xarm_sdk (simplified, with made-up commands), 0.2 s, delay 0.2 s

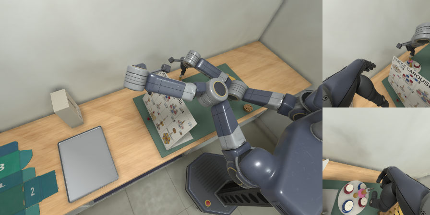R 689 -36 214, 0 -1 -100, 79 -61 0, 14, tips 17 26 107, 17 68 109, 6 43 75, -10 40 66, -22 39 59. L 601 291 418, 2 -23 -97, -93 35 -10, 96, tips 15 12 123, 21 -106 124, 4 -106 125, -13 -107 122, -28 -104 102. Base. Camera 198 537 981, 39 -33 -86, -60 -80 4
right.set_servo_cartesian([688.5, -36.2, 214.0, 179.8, 0.4, 52.5])
right.set_gripper_position(126)
right.move_thumb(17.3, 26.4, 107.4)
right.move_index(17.1, 68.0, 109.4)
right.move_middle(6.3, 43.1, 75.0)
right.move_ring(-10.1, 40.3, 65.8)
right.move_little(-21.8, 39.1, 59.0)
left.set_servo_cartesian([601.5, 290.8, 417.5, -174.0, -11.9, -111.9])
left.set_gripper_position(850)
left.move_thumb(15.1, 12.0, 123.1)
left.move_index(21.1, -105.7, 124.2)
left.move_middle(4.0, -106.2, 125.3)
left.move_ring(-12.5, -106.9, 121.6)
left.move_little(-28.1, -104.4, 102.2)
base.move(0.0, 0.0, 0.0)

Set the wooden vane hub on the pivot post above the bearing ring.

right.set_servo_cartesian([688.5, -36.2, 213.9, 179.9, 0.3, 52.5])
right.set_gripper_position(841)
right.move_thumb(17.3, -11.8, 123.2)
right.move_index(22.4, 103.2, 124.9)
right.move_middle(4.1, 100.5, 125.3)
right.move_little(-20.8, 39.1, 60.0)
left.set_servo_cartesian([601.4, 290.9, 417.5, -174.0, -11.9, -111.9])
